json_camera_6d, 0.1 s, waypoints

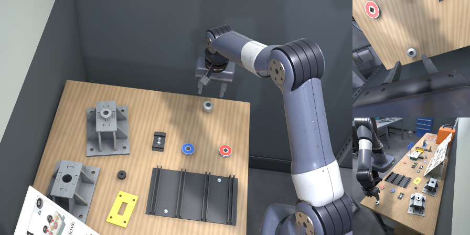R 108 -82 1511, -6 59 81, -99 -15 4, 56. Base. Camera 2092, 6 -58 -81
{"arm": {"position": [0.108, -0.082, 1.511], "rotation": [-0.148, 0.795, -0.588, -0.987, -0.153, 0.042], "gripper": 0.056}, "base": [0.000, 0.000, 0.000]}

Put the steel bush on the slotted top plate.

{"arm": {"position": [0.107, -0.074, 1.523], "rotation": [-0.149, 0.788, -0.598, -0.987, -0.152, 0.046], "gripper": 0.056}, "base": [0.000, 0.000, 0.000]}
